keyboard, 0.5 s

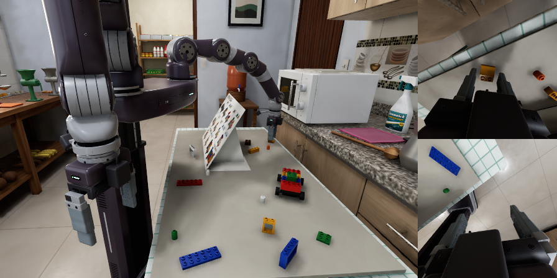R -179 277 335, 0 100 0, -35 0 -94, 94. L 359 418 1186, 0 100 0, -51 0 -86, 46. Base. Camera 1262, 0 34 94, 100 -1 0

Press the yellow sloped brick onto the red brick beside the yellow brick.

L> f10
